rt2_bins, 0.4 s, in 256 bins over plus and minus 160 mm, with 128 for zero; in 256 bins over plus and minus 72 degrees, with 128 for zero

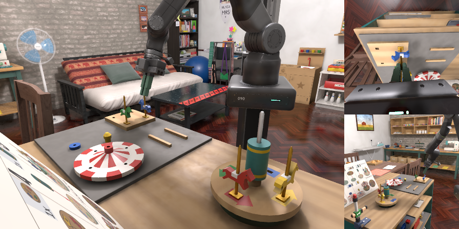R 358 -413 121, 36 -16 -92, 41 91 0, 5. Base. Camera 1096 -72 325, -89 -29 -34, -30 95 -3

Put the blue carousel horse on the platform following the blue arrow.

0 128 128 139 128 128 128 255 128 128 128
